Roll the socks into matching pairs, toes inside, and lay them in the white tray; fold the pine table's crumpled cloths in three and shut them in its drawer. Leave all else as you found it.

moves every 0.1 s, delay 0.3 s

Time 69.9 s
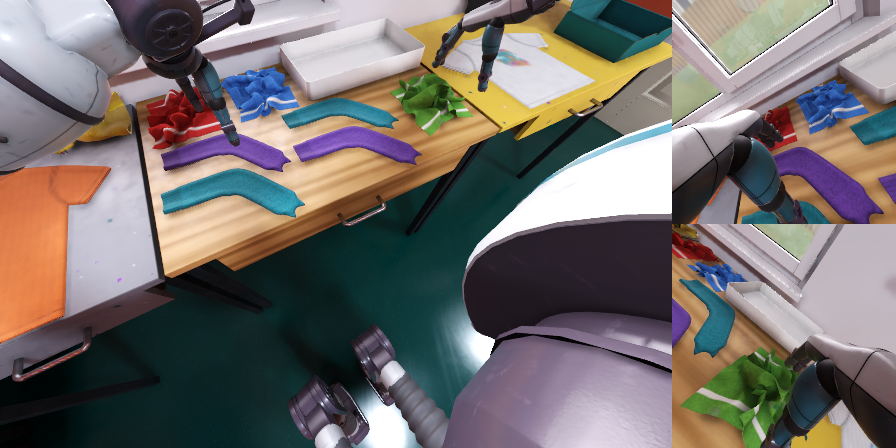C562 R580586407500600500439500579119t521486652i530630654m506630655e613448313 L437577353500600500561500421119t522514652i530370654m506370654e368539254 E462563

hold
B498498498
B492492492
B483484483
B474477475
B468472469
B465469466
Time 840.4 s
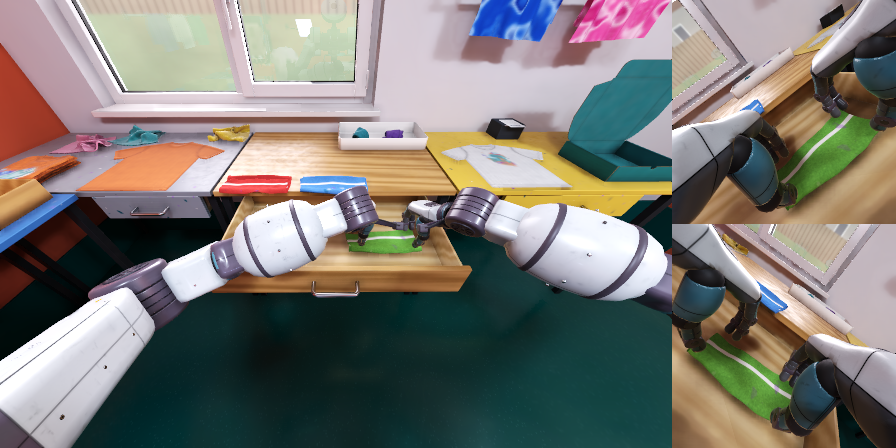C542 R558626378498599513484486598043t521526653i530589655m506590655e649572266 L521625380503599513481514403042t521473653i530411655m506411655e406597308 E500542

R501504506i500494500m500495500 L497503502t500497500i500505500m500506500
R500505505499500500500t500504500i500494500m500495500 L498504502499500500500t500497500i500505500m500506500
R500504506t500504500i500494500m500495500 L499504502t500496500i500505500m500506500
R501505506t500504500i500494500m500495500 L499505502t500496500i500505500m500506500e499498501
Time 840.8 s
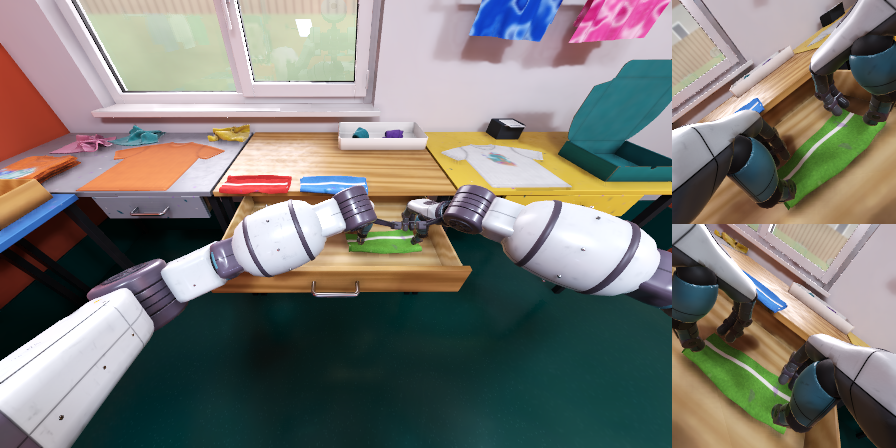C542 R558627381498599513484487598031t522531653i530583655m506583655e648572268 L520627381503599512481513403030t522468653i530417655m506419655e406597308 E500542

R501505504t500504500i500494500m500494500 L499505501t500496500i500505500m500506499
R500505503499500500500t500504500i500494500m500494500 L500505501t500496500i500505500m500506499
R499505504t500504500i500494500m500494500 L500506501499500500500t499496500i500505500m500506500
R500507504t500504500i500494500m500494500 L500506501t499496500i500506500
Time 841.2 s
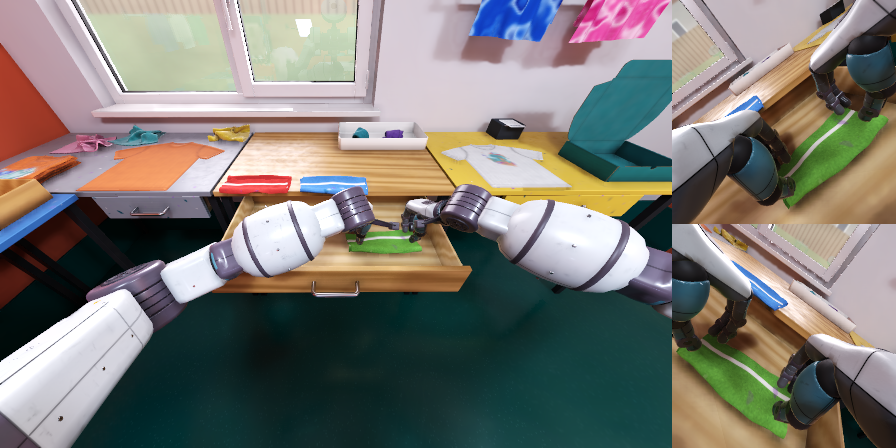C542 R558629383498599512484488598020t522536653i530575655m506577655e647572269 L519628381503599511481512402019t522464653i530423655m506426655e405597308 E500542

R500507503t499505500i500494500m500494500 L500506501t500496500i500506500m500505500
R500507502t499505500m500494499 L500507501499500500500t500495500i500506500
R500506502499500500500t500505500i500497499 L500506501t500495500i500505500
R500505501t500505500m500498500 L500505501t500495500
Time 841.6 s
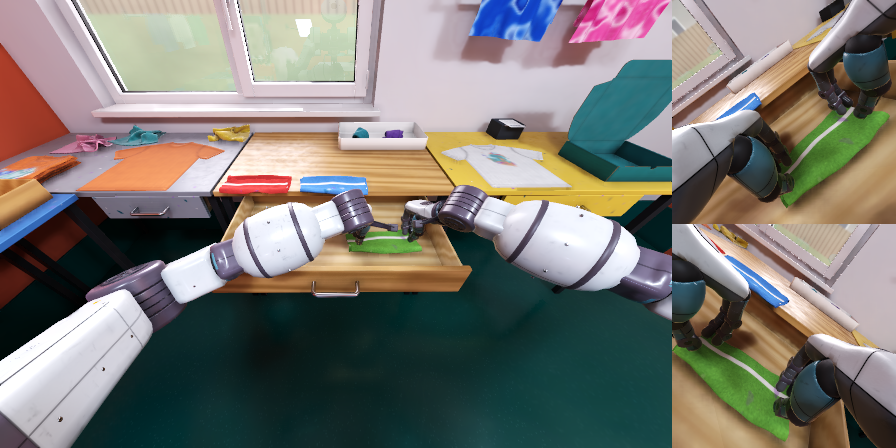C542 R558632385498599511484489598008t522540653i530568655m506569655e646574270 L519631382503599510481511402008t521459653i530430655m506433655e406598307 E500542

R500503501t500505500 L500504500t500495500
Rt500505500 Lt500495500
Rt500501500 Lt500495500i500502500m500502500
Rt500505498i500496499m500498499 Lt500495500i500505499m500504500
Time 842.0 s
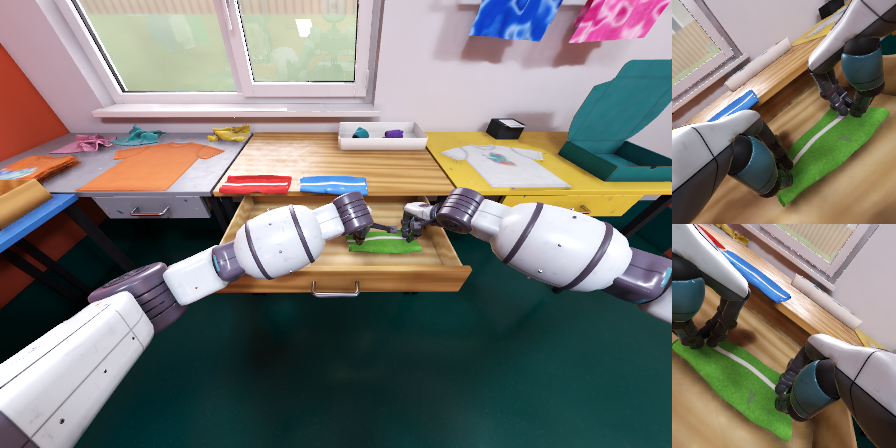C542 R558634385498600510484490598000t521546653i530564654m506565654e645574271 L520633382502600510481510402000t522454653i530435655m506436654e406599307 E500542

Rt501508497i500494498m500497498 Lt500494500
Rt501509497i500493498 Lt500495498m500501499
R500501500t500502499i500498499m500501500 Lt501491497i499507497m500502499
Rm500501501 L500501500t501487496i499510497m501503499
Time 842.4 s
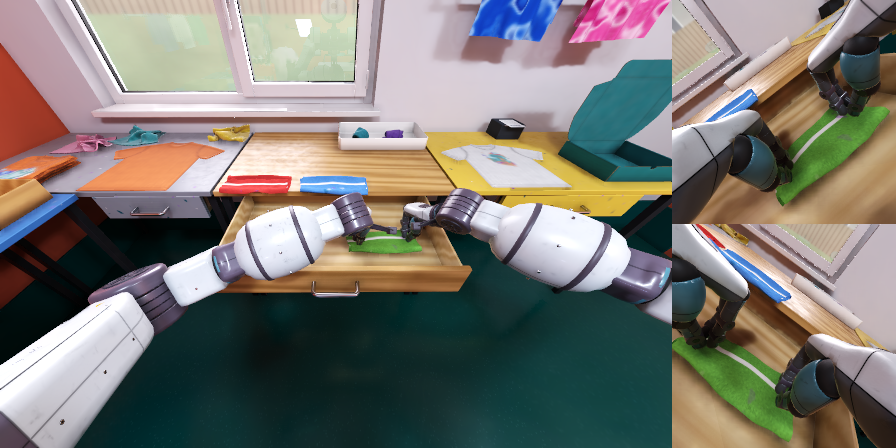C542 R558634385498600510484490598000t521549653i530564654m506563654e645575271 L520633382503599510481510402000t521450654i530436655m506438655e406599307 E500542

Lt501487496
L500502500
Lm500503498
R500501500 L500502500t500500499i499500500m499497500
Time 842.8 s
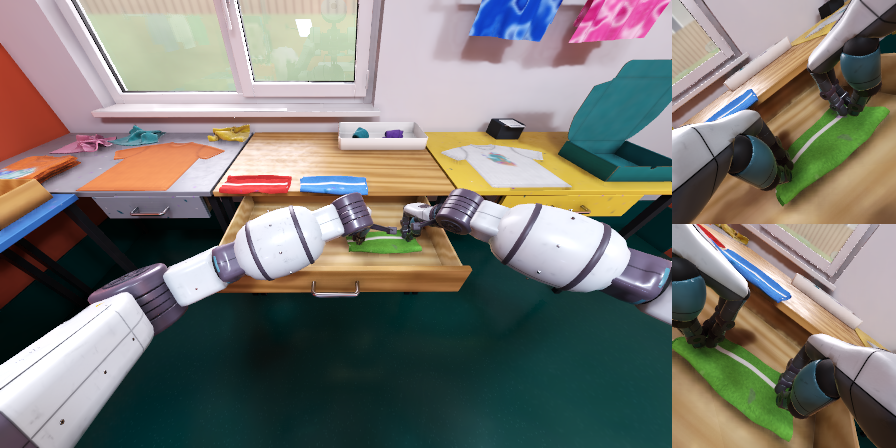C542 R558634385498600510484490598000t521549653i530564654m506563654e645575271 L519634382503600510481510402000t521449654i531436655m506439654e406599307 E500542

Lt501492498i499508498m500502499
L500501500t501488496i499510496m500503498
L500501500i499511496
L500502500m500503499
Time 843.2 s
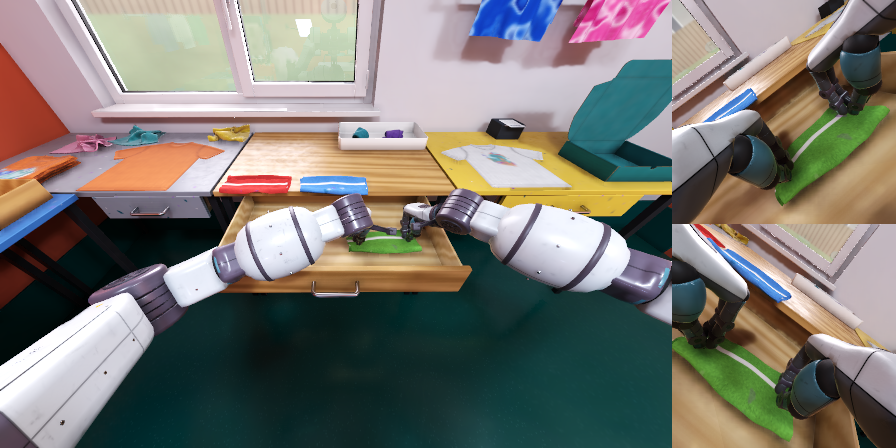C542 R558634385498600510484490598000t521549653i530564654m506563654e645575271 L519634382503600510481510402000t521449654i530435656m506438654e406599307 E500542

R500501500
L500501500
L500501500
L500502500
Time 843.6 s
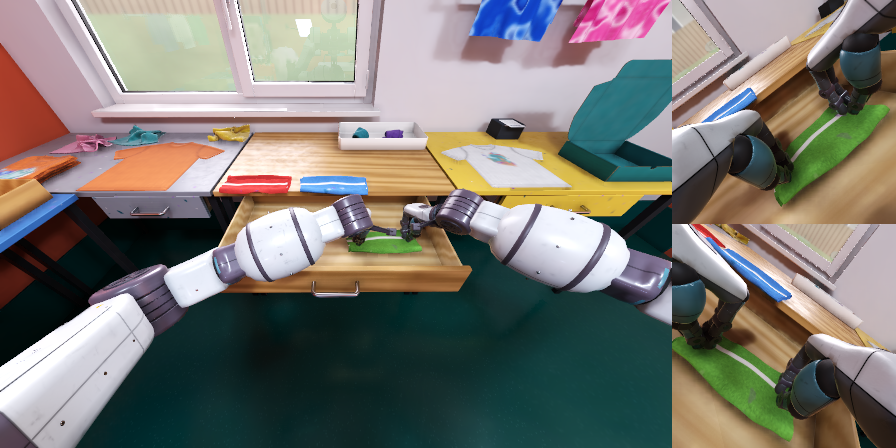C542 R558634385498600510484490598000t521549653i530564654m506563654e645575271 L520635382503600510481510402000t520450654i530439654m506440654e406599306 E500542

L500502500
hold
hold
hold
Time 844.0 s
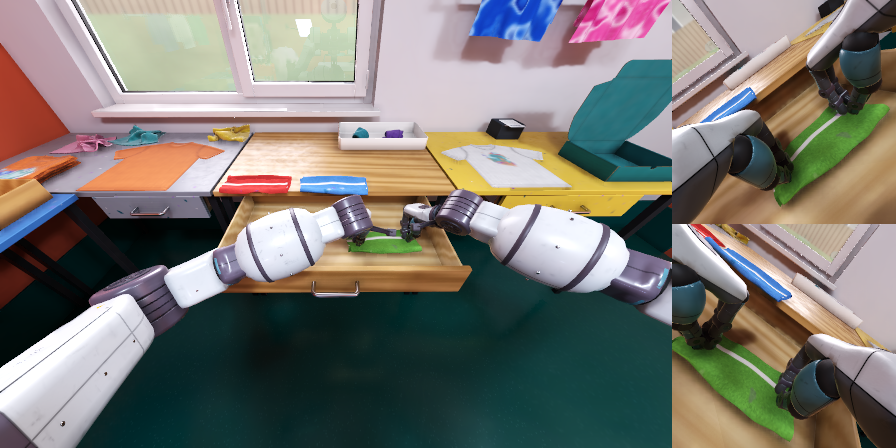C542 R558635385498600510484490598000t521549653i530564654m506563654e645575271 L520635382503599510481510402000t520450654i530439654m506440654e406600306 E500542

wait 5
R500501500
hold
hold
hold
hold
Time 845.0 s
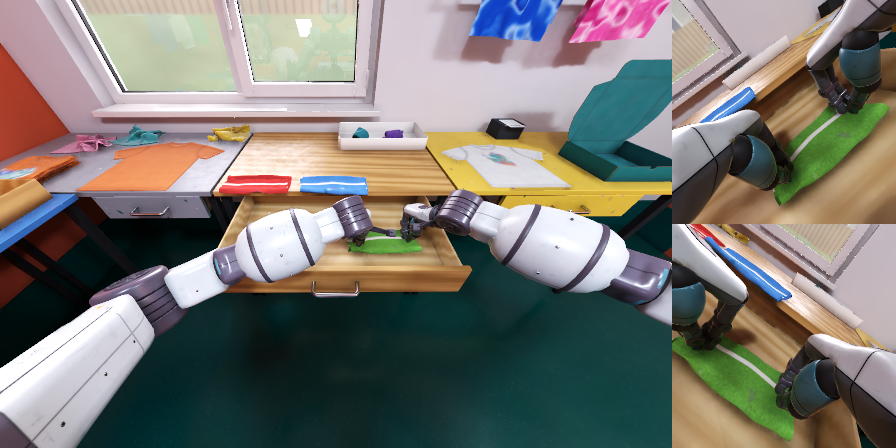C542 R558635385498600510484490598000t521549653i530564654m506563654e645575271 L520636382503599510481510402000t520450654i530439654m506440654e406600306 E500542

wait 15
R500502500 L500502500
R500504500 L500503500
R500504500 L500503500
R500503500 L500503500
L500503500
R500501500
L500502500
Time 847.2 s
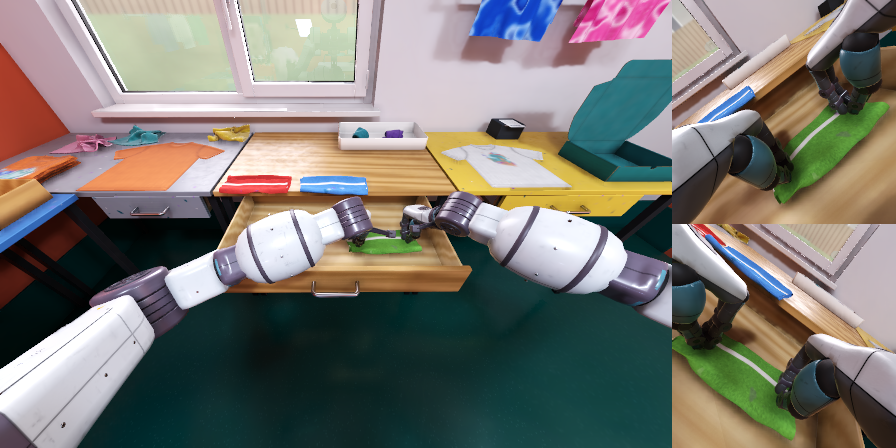C542 R558636385498600510484490598000t521549653i530564654m506563654e645576271 L520636382503599510481510402000t520450654i530439654m506440654e406600306 E500542

R500501500
L500502500
R500501500 L500502500
L500502500
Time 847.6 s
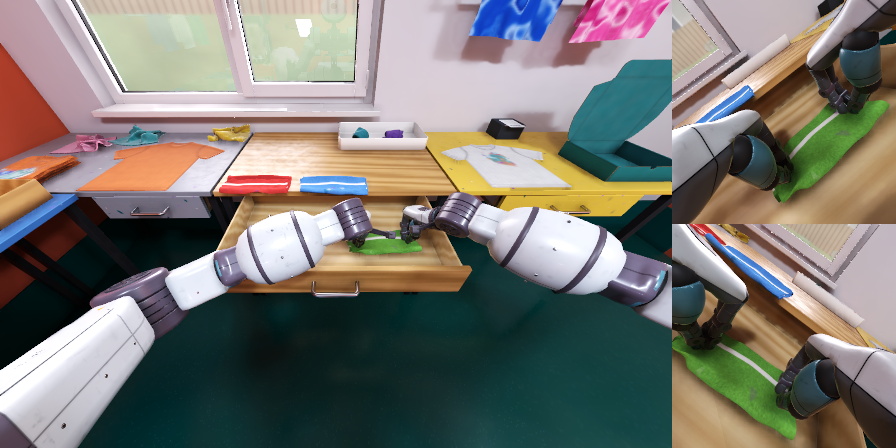C542 R558637385498600510484490598000t521549653i530564654m506563654e645576271 L520637382503599510481510402000t520450654i530439654m506440654e406601306 E500542

R500501500 L500502500
hold
R500501500
hold
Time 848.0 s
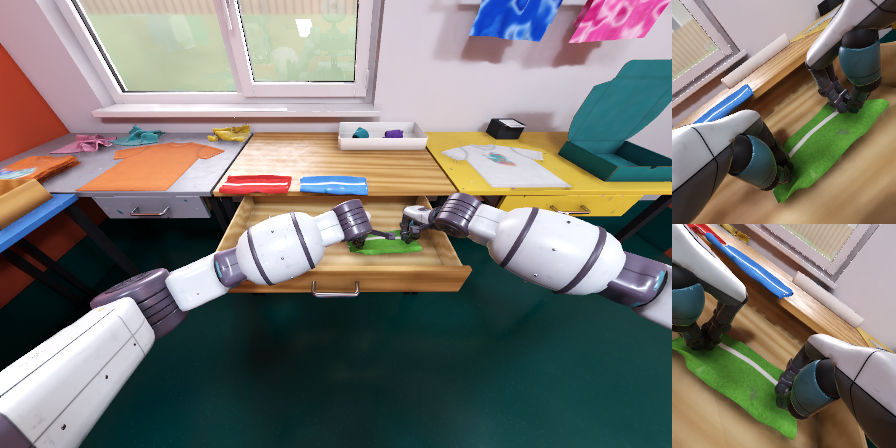C542 R558637385498600510484490598000t521549653i530564654m506563654e645576271 L520638382503599510481510402000t520450654i530439654m506440654e406601305 E500542

R500501500
hold
hold
hold
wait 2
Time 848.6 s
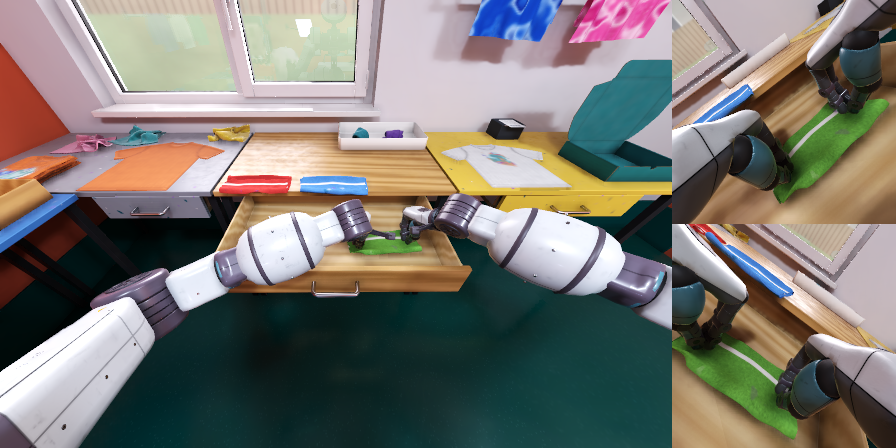C542 R558637385498600510484490598000t521549653i530564654m506563654e645576271 L520638382503600510481510402000t520450654i530439654m506440654e406601306 E500542

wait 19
R500502501
R500504501
R500504500
hold
R500501500
hold
R500502500
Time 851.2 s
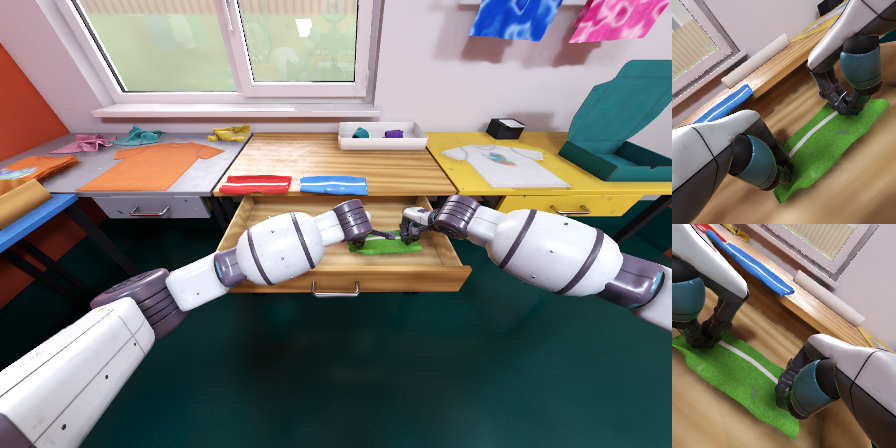C542 R558638385498600510484490598000t521549653i530564654m506563654e644577271 L520638382503600510481510402000t520450654i530439654m506440654e406601305 E500542

hold
Ri500497500m500499500
Rt501506499i499495499m500497499
R500501500t501509498i499493498
hold
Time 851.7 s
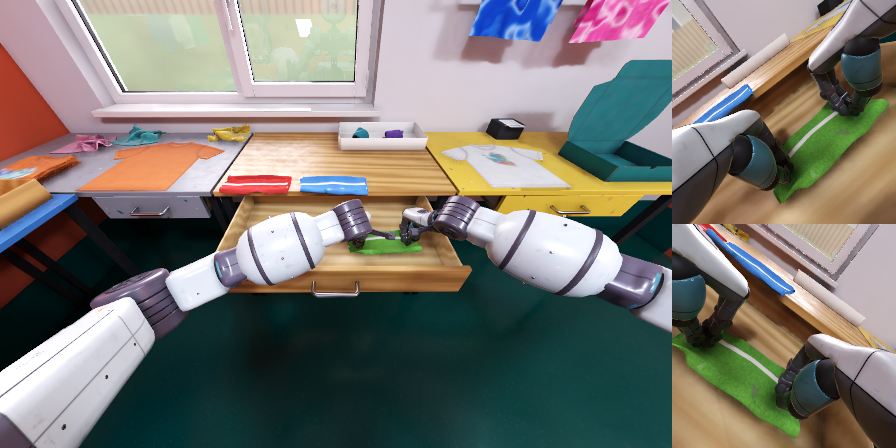C542 R558639385498600510484490598000t521549653i530564654m506563654e644577270 L520638382503600510481510402000t520450654i530439654m506440654e406601306 E500542

Rm500498499
R500501501i500493497
hold
hold
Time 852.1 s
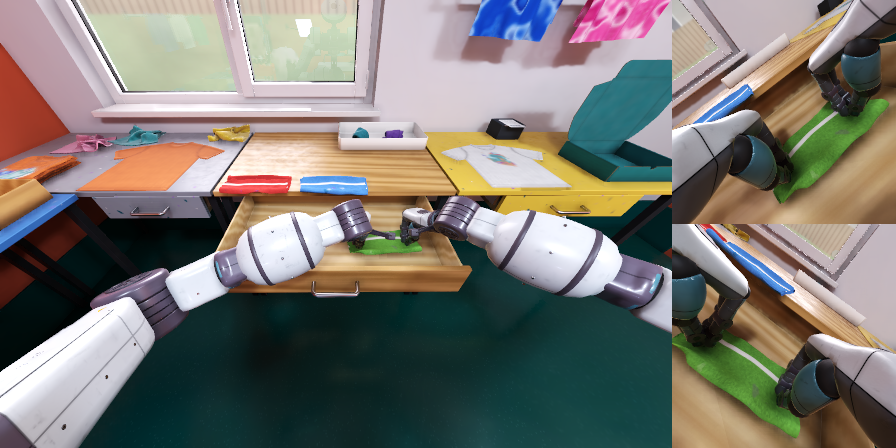C542 R558639385498600510484490598000t521550653i530564655m506562654e644577270 L520638382503600510481510402000t520450654i530439654m506440654e406601306 E500542

hold
hold
R500501500
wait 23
R500502500
R500503500
hold
R500502501
hold
R500501500
hold
hold
R500502501
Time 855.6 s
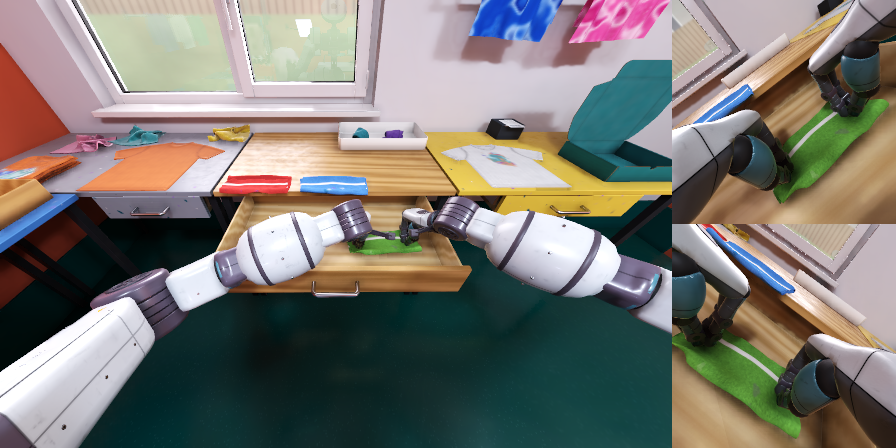C542 R558640385498600510484490598000t520551653i530563655m506561654e644577271 L520638382503600510481510402000t520450654i530439655m506440654e406601306 E500542

hold
hold
R500501500
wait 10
R500502501 L500501501
R500502502 L500501502
R500501504 L500502504
R500501505 L500502506
R500501506501500499500 L500501508
R500501507 L500501509501500501500
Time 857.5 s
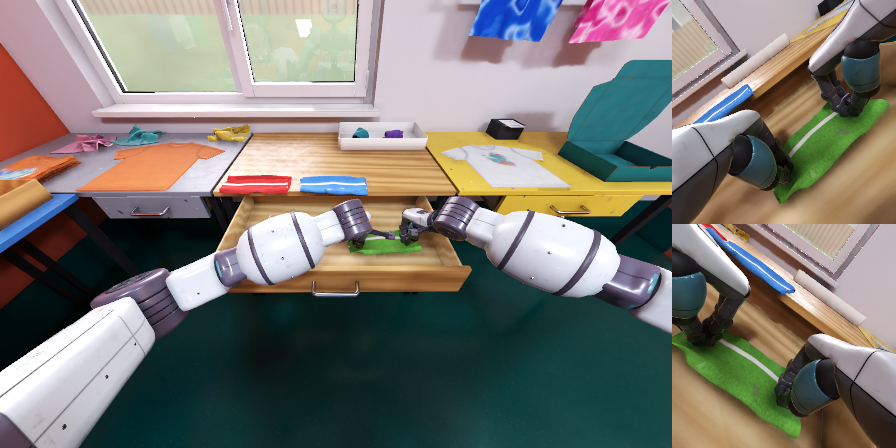C542 R558640386498600510484490598000t520551653i530563654m506561654e644577271 L520638383503600510481510402000t520450654i530439654m506440654e406601306 E500542

R500502507 L500502509
R501501507 L500501508
R501501507501500501500 L500501508501499500500
R500502508 L500502509
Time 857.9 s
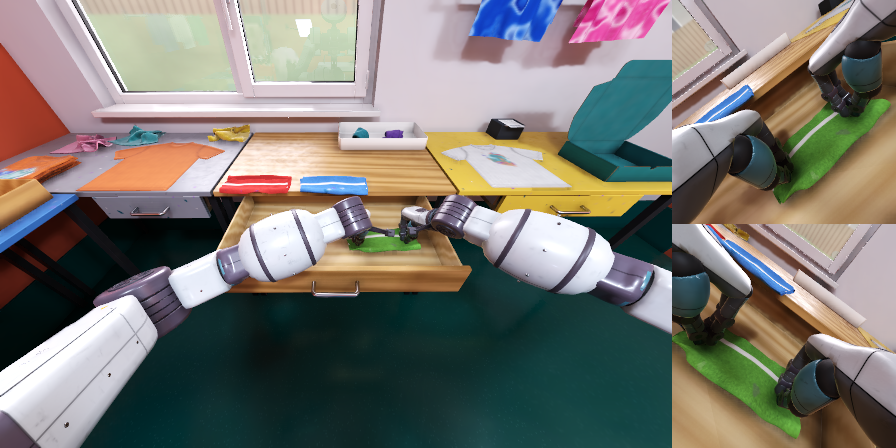C542 R558640389499599510484490598000t520551653i530563654m506561654e643578272 L520638386502599510481510402000t520450654i530439654m506440654e408600307 E500542

R500501507501500500500 L500502509501500500500
R500501507 L500501509
R500502507502500500500 L500501509502500499500
R500502508 L500502508
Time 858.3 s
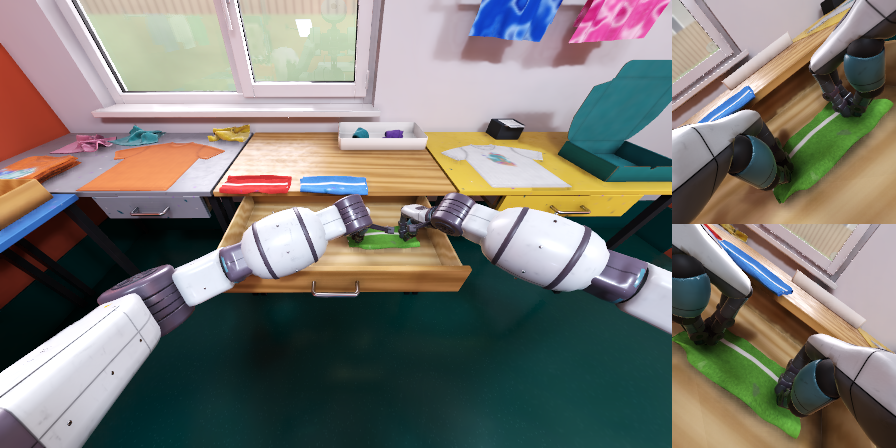C542 R558639391498599511484488598000t521551653i530563654m506561654e642578274 L520638389501599511482511402000t520450654i530439654m506440654e409600307 E500542

R500501507 L499502508502500500500
R500502507501500500500 L500502509
R500501507502500500500 L500502509501500500500
R501501507 L500502508501500500500
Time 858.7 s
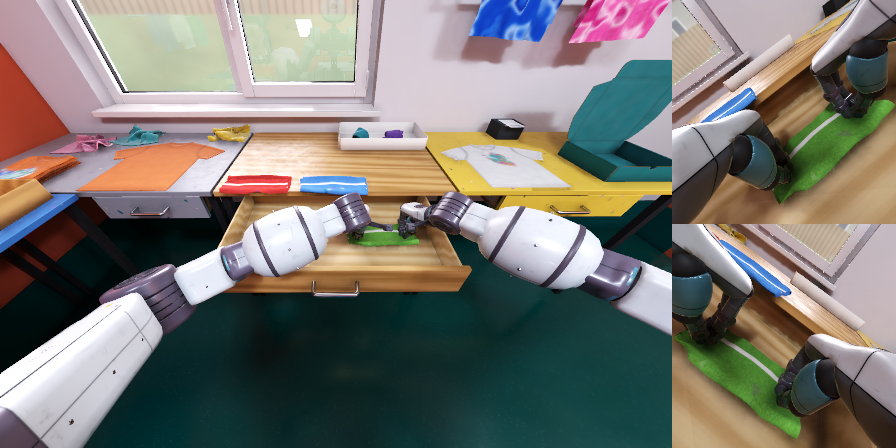C542 R558639395498599513484487598000t520551653i530563654m506561654e641579275 L520638393502599513482513403000t520450654i530439654m506440654e410600308 E500542

R501502507502500500500 L500502508502500500500
R500502508 L500502509
R500501507502500501500 L500502509502500499500
R500502508 L500502508502500499500
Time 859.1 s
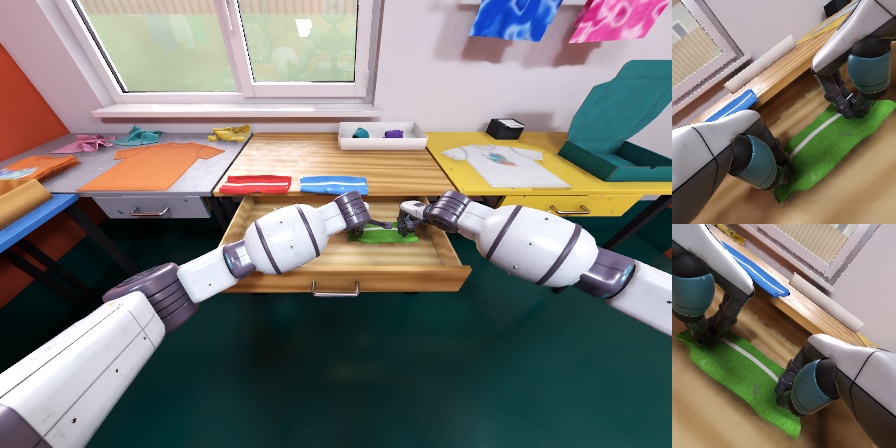C542 R558639397498599515484485598000t521551653i530563654m506561654e640580275 L520638396502599515482515403000t520450654i530439654m506440654e411600308 E500542

R500501507502500500500 L500502508502500500500
R500501507502500500500 L500502508502500500500
R500502507502500500500 L500502508502500499500
R500501508502500501500 L500502508503500499500
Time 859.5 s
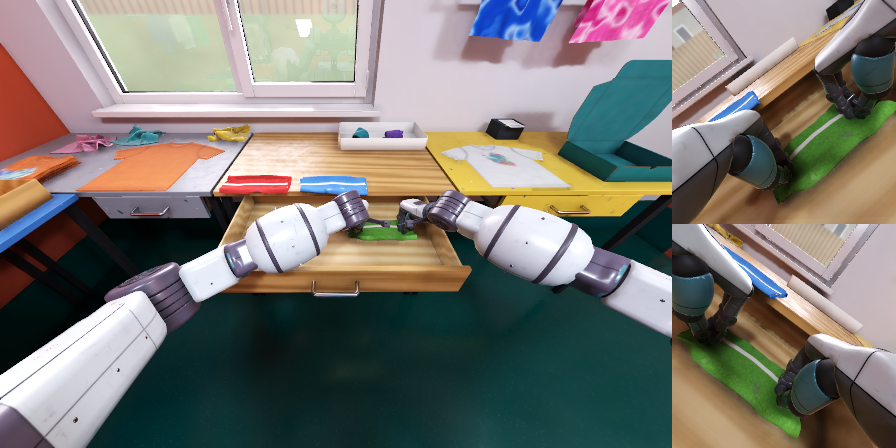C542 R558639400498598518484482597000t521551653i530563654m506561654e639581276 L520638400503598517482517403000t520450654i530439654m506440654e411600308 E500542

R500501508503500501500 L500502508
R501502508503500500500 L500502508503500500500
R501501507503500500500 L500502509503500500500
R500501507503500500500 L500502508503500499500
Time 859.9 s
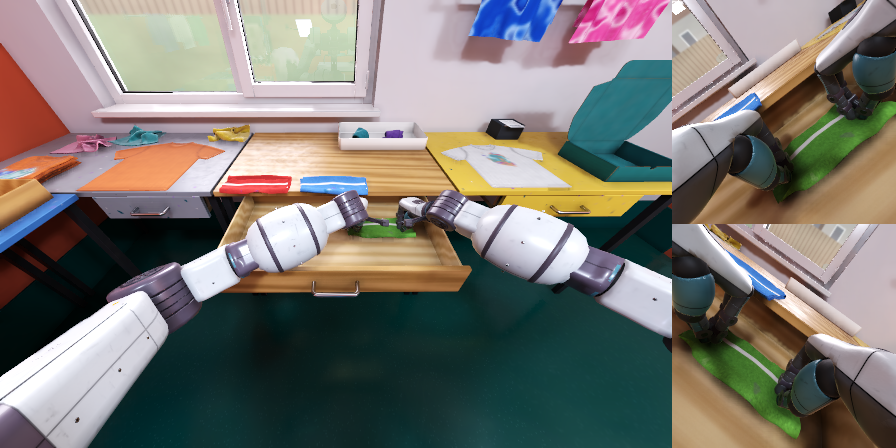C542 R558639403497598521484479597000t521551653i530563654m506561654e638582277 L520638403504598520482521404000t520450654i530439654m506440654e412600308 E500542

R500501507503500501500 L500502508503500499500
R500501507503500501500 L500502508503500500500
R500502507503500500500 L500502508503500500500
R500502507503500500500 L500502508503500499500
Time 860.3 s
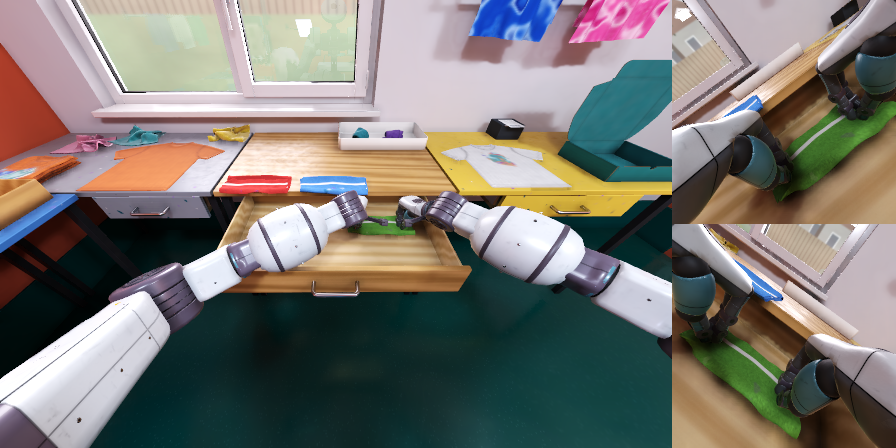C542 R558639406497597524484475596000t521551653i530563654m506561654e637583277 L520638407504597524482525405000t520450654i530439654m506440654e412600308 E500542

R500501506 L499502507
R500501504502500501500 L499502505502500500500
R500502503
L500502501
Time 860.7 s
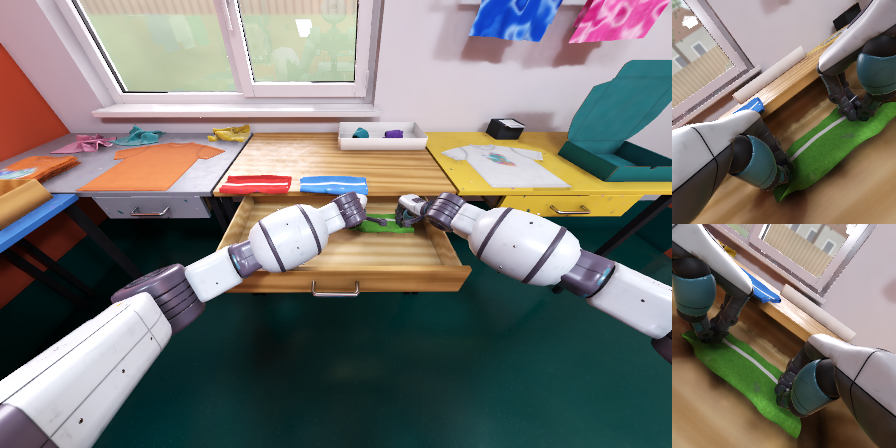C542 R558639409496596528484472595000t520551653i530563654m506561654e636584277 L520638410505596528482528406000t520450654i530439655m506440654e413601308 E500542

hold
hold
hold
hold
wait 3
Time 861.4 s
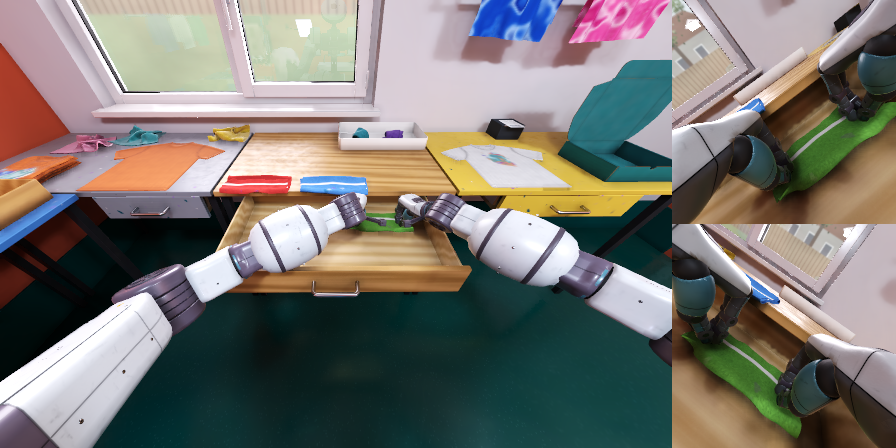C542 R558639410495596529485471594000t520551653i530563654m506561654e636585277 L520638410505596529482529406000t520450654i530439655m506440654e413601308 E500542

hold
R501497500 L500498500
R501493499 L500494499500500499500
R500490497 L500490497
R499489495 L499490495
R499490493 L500490493
R500492492 L500492493
Rt501501499i500499499m500502500 L501495495
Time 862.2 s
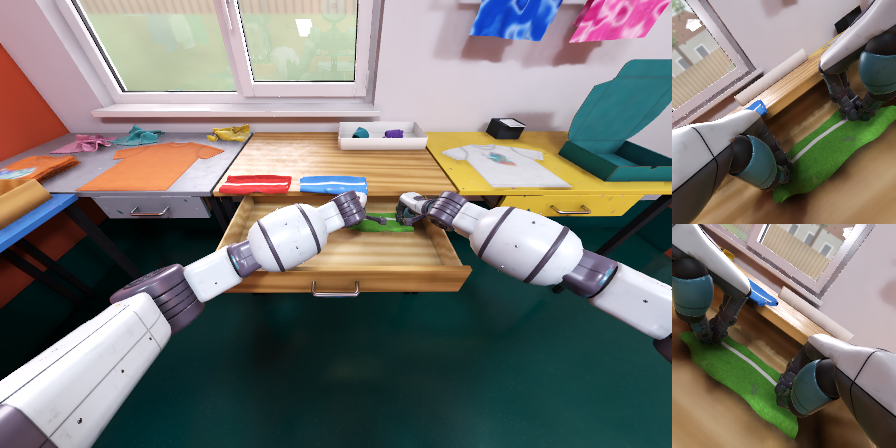C542 R558636408495596529485471594000t520551653i530563654m506561654e637583276 L520635409506596529483529406000t520450654i530439654m506440654e412601308 E500542

R501498498
Lt502499499i500497500m500496500
Lt501500499i500496500
L500500500
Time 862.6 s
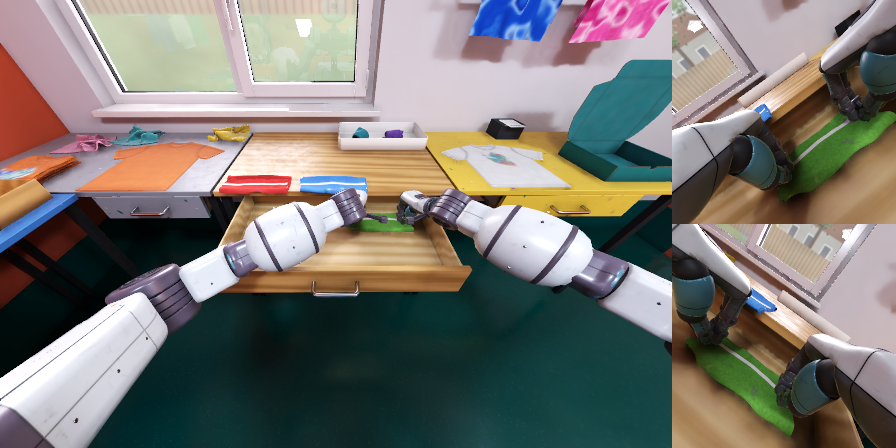C542 R558633406495596529485471594000t521550653i530564654m506562654e638583275 L520632407506596529483529406000t520450654i530439654m506440654e411600308 E500542

Lt501497499i501497500
R499500500 Lt501496499i501497500
R498496496501500500500t501496501i500505501m500506501 L498495495501500500500t501502500i501493501m500494501
R496490491502500500500t500483501i500516501m500516501 L495490490502500500500t501516501i501481503m500484501e488498497
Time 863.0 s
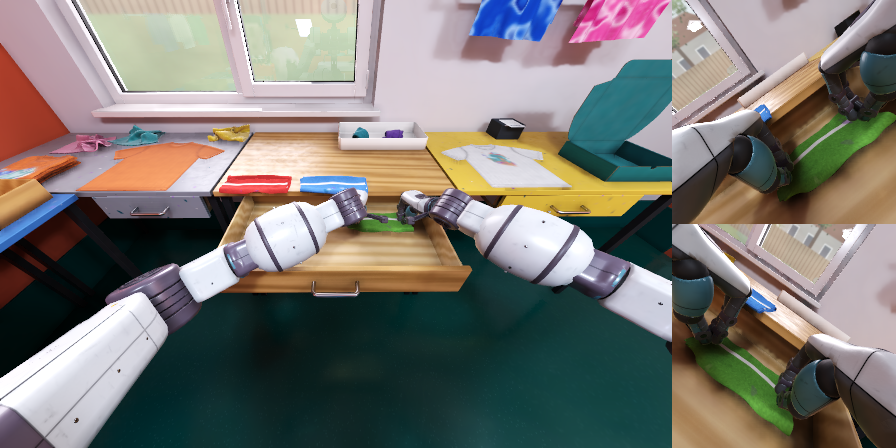C542 R558633406495596529485471594000t521550652i530564654m506563654e639582275 L520632407506596529483529406000t519452653i530438655m506436654e411600308 E500542

R492482484504500501500t501475501i501530502m500521501 L490483484504500499500t501523500i500472502m500479501e481498494
R487477481505500501500t500478500i499520499m500523500 L486478481505500499500t501523499i500471499m500478499e477498492
R483475481506500501500i499513499m500516500 L483475481506500499500m500485499e474499490
R480475484507500501500 L479474484507500499500t500506500e473497489
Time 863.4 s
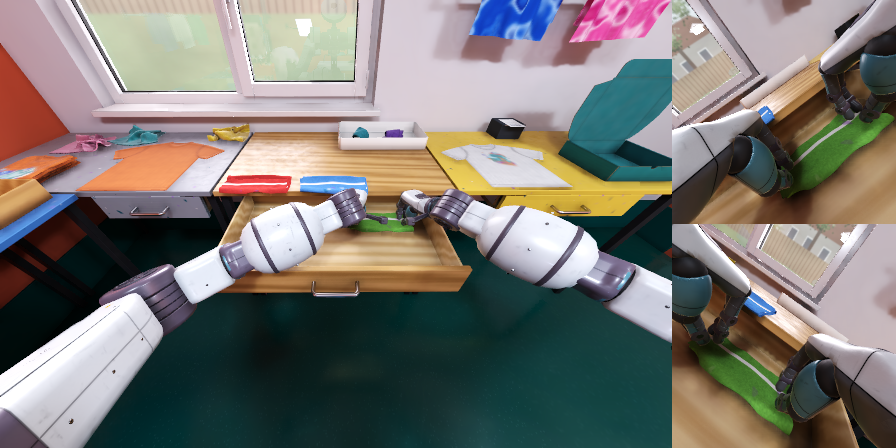C542 R557629403495595532485468593023t521536653i531580656m506578655e640582273 L518628403506595532483532407021t520464654i531424658m505422655e407600306 E500542

R475475491507500501500 L475476490507500499500e472496488
R471476496507500501500 L472477496507500499500t501500500i499500500e472494488
R466479499507500501500 L469479499507500499500t501499500e470494487
R463480500507500501500e483511515 L466480500507500499500e468493485
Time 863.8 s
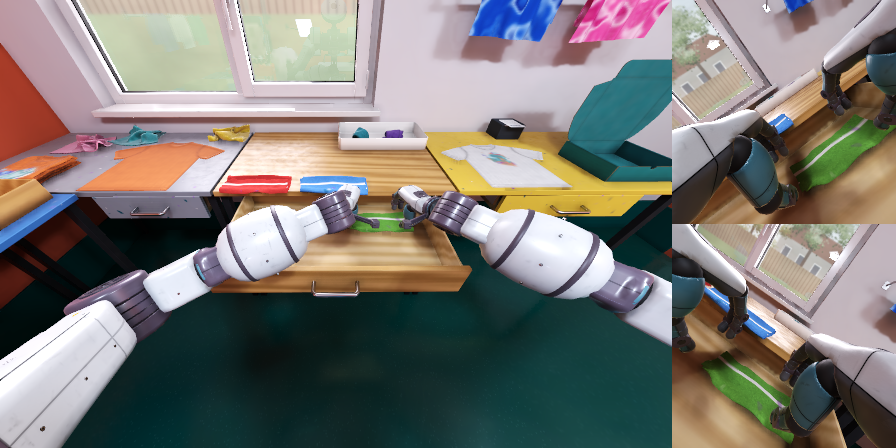C542 R548619397494591541485458590049t521523653i530593655m506593655e641584271 L509617397508591541483542411051t521478653i531406655m505407654e395599302 E500542

R461483499507500501500e480512517 L464484499506500499500e468494483
R463486500507500501500 L465487500506500499500e469494481
R465493505506500501500 L466492504506500499500e473496482
R468496511506500501500 L468497511506500499500e477497483
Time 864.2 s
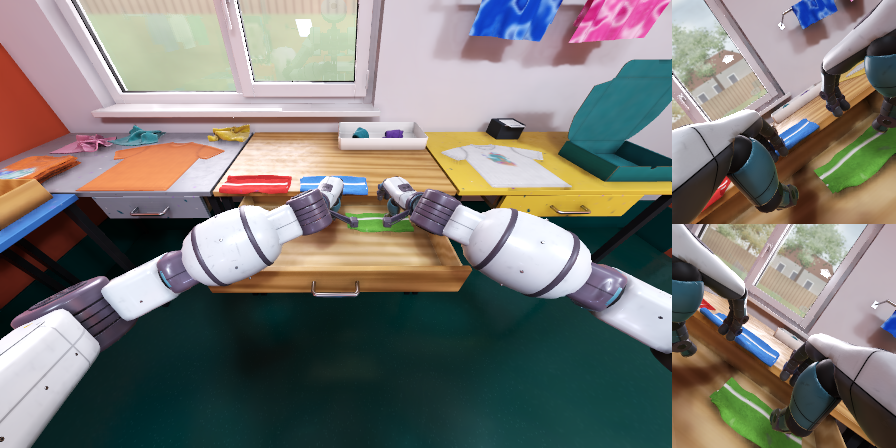C542 R533610397492586550486449585050t521523653i530593655m506593655e634588277 L495609397509586550484551415050t521477653i530407655m505407654e383596296 E500542

R472500518505500501500 L472501518505500499500e484498488
R476500524505500501500 L475500524505500499500e489497492
R482501522504500501500 L481500522504500499500
R487501517503500501500 L485500517503500500500
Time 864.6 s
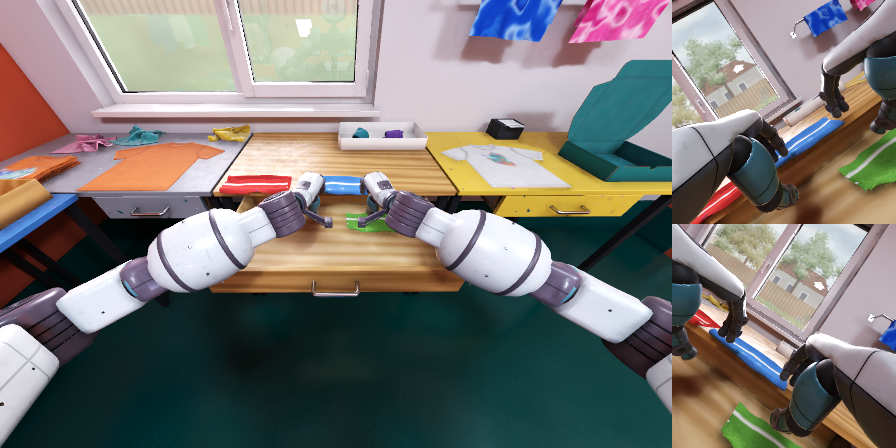C542 R520607401491582557487442581050t521523653i530593655m506593655e624594284 L482607402511581557485558420050t521477653i530407655m505407654e373595289 E500542

R493500510502500500500 L492500509
L497499504501500500500
hold
hold
